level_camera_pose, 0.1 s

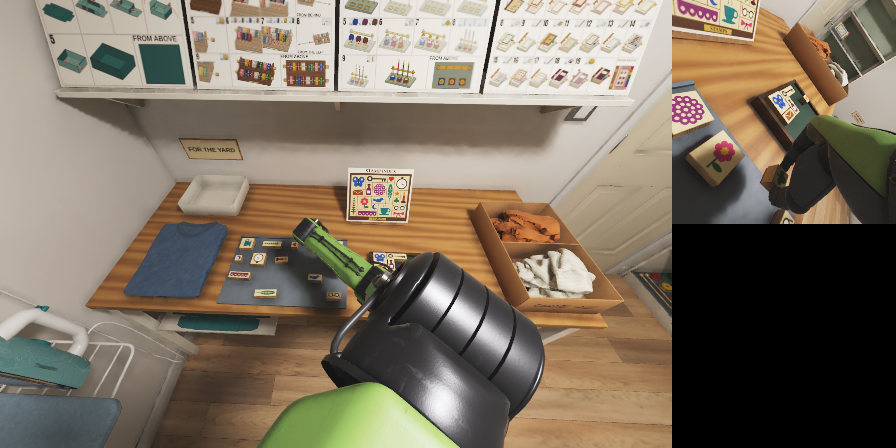R 16 750 437, 1 97 -25, 99 3 16, 12, tips 15 26 124, 15 63 125, 7 44 72, -10 40 64. Base. Head -52 49. Camera 828, 0 75 66, 100 0 0
R504687359501597475599503516012t500500500i500500500m500500500r500500500 B500500500 E500500

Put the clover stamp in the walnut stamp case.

R511684359505598480595502531008t500503499i500498499 E501500
